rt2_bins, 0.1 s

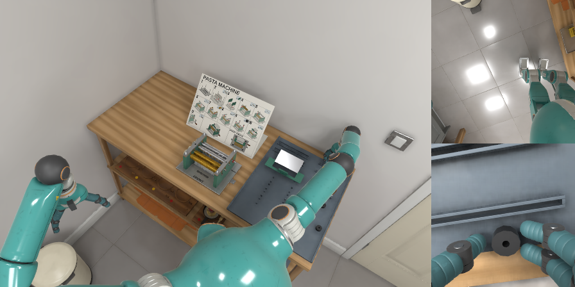R 246 -801 30, 0 1 -100, 94 34 0, 31, tips 0 -24 145, 12 23 146, -12 23 146. L 331 330 408, 0 0 -100, 0 -100 0, 126, tips 0 75 145, 12 -74 147, -12 -74 147. Base. Camera -181 229 1249, 52 -36 -78, -50 -86 6

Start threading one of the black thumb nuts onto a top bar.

0 128 128 128 128 128 128 211 128 128 128 128 128 128 128 128 128 128 128 128 128 128 128 0 128 128 128 128 128 128 128 128 128 128 128 128
